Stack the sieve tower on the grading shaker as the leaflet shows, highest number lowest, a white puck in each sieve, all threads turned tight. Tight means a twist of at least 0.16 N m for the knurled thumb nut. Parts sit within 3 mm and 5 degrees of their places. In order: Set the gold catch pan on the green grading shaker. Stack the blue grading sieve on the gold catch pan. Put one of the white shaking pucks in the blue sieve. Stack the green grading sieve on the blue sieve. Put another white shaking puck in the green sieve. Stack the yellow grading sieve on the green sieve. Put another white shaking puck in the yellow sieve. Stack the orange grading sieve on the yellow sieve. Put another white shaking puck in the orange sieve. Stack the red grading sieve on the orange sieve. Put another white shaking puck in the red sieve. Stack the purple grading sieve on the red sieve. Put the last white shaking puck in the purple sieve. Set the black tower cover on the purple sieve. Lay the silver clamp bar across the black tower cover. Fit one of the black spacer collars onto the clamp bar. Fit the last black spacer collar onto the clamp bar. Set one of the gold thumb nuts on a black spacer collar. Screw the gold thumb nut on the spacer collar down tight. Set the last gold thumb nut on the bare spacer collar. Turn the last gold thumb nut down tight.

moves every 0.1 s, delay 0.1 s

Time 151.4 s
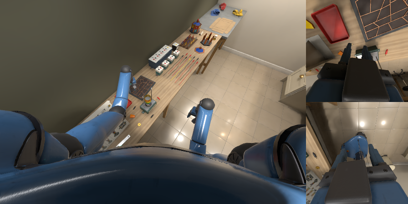C561 R577687314500600500589500453068e556651242 L453686379500600500591500542034e451632301

B536474500
B536474500
B536474500
B536474500
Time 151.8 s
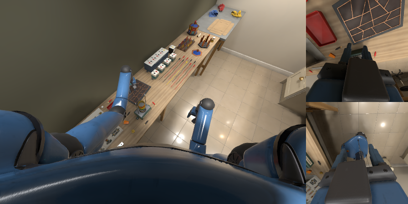C561 R577687314500600500589500453068e556651242 L452686379500600500591500542034e450632301

B537473500
B536474500
B534475500
B532476500
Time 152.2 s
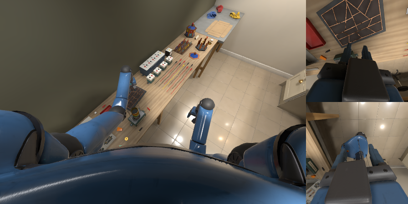C561 R577687314500600500589500453068e556651242 L452686379500600500591500542034e450632301

B531477500
B529479500
B527481499
B524483499
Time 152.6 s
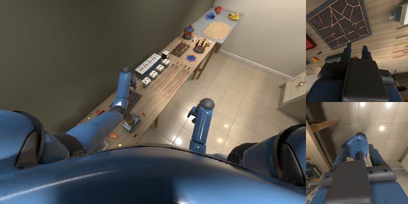C561 R577687314500600500589500453068e555651241 L452686379500600500591500542034e450632300

B521485500
B518487500
B515489500
B511492500
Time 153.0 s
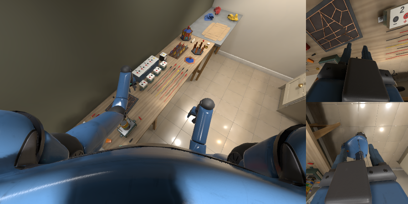C561 R577687314500600500589500453068e555650240 L452686379500600500591500542034e449632299

B508494500
hold
hold
hold
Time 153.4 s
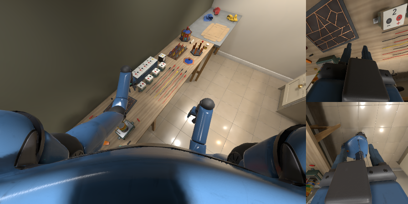C561 R576687313500600500589500453068e554650240 L452686379500600500591500542034e449632299

hold
hold
hold
hold
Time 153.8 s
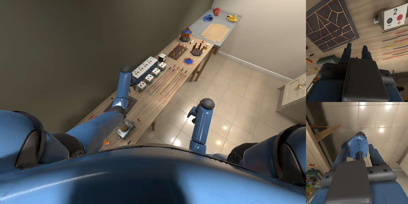C561 R577686314500600500589500453068e555651241 L453686379500600500591500542034e449632300

L495501499500499500500
L486501497500497500500
L474502493501494500500
L462503491501491501500
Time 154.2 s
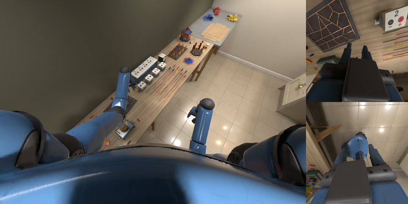C561 R577687314500600500589500453068e554650240 L450686378500600500590500544034e448632298

L451503489502489502500
L444503487503488502500
L441502486504487502500
L441500487504486503500
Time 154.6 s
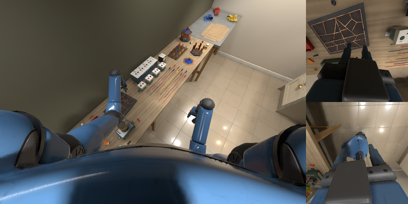C561 R577687314500600500589500453068e555651240 L426688373497600504580500559034e438637291

L441499487503486504500
L441500486503486504500
L441504484504486505500
L443508479504487506500
